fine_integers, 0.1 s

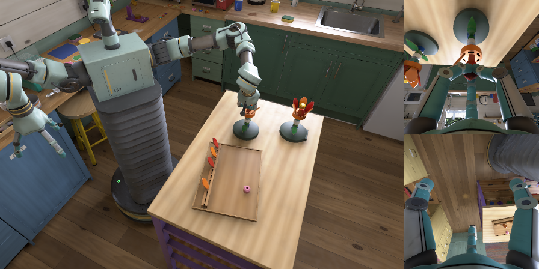R 377 -352 347, 0 0 -100, 0 100 0, 142, tips 0 -82 147, 71 41 147, -71 41 147. L 434 468 218, -29 35 -89, -38 -90 -23, 1, tips 0 8 145, 6 -1 144, -10 -6 147. Base. Camera 1126 -170 991, -60 34 -73, 49 87 0
37728,-35200,34654,-27,-31412,-19,14210,0,-8182,14668,7071,4081,14674,-7070,4080,14674,43387,46777,21841,-27435,4882,5195,89,0,786,14549,617,-141,14446,-957,-573,14689,0,0,0

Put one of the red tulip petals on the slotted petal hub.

37728,-35209,34648,-27,-31410,-40,14210,0,-8180,14669,7068,4079,14675,-7068,4079,14675,43328,46630,21410,-27050,5033,4779,571,0,-635,13667,-1125,668,13251,1151,800,13189,-13,12,2
